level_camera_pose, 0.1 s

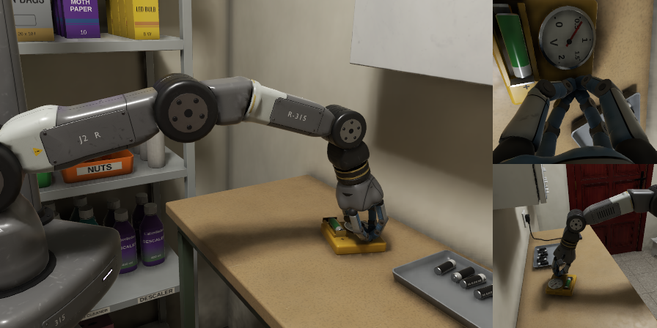R 239 399 763, 34 93 12, 77 -21 -61, 0, tips 0 -6 123, 8 0 124, 0 7 123, -7 0 123. Camera 1297, 1 33 94, 100 -2 0
R560600441534593512577479439000t500500500i500500500m500500500r500500500

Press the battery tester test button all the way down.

R559601441534593512577480439000t500508495i488500493m500490494r511500494
